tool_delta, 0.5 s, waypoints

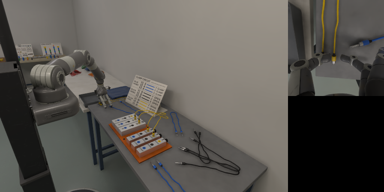R -394 737 1448, 2 100 -2, 64 -3 -77, 24, tips 0 -25 158, 30 125 157, 0 22 160, -30 124 157. Base. Camera 1619, 1 41 91, 100 -3 0

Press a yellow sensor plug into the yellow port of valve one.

R502500514500501500499t500500500i500500500m500500500r500500500 B500500500
